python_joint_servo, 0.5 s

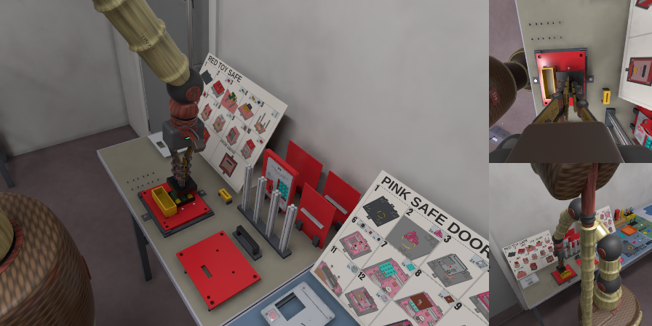R joints -6 6 44 98 7 35 -90, 496 67 895, -5 7 -100, 100 0 -5, 5. Torso joints 234. Base. Camera 207 -564 1514, 48 60 -63, 81 -58 7
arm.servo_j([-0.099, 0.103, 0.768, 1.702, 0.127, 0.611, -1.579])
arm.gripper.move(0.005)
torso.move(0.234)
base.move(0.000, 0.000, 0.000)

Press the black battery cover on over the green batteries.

arm.servo_j([-0.083, 0.119, 0.782, 1.703, 0.123, 0.592, -1.593])
arm.gripper.move(0.000)
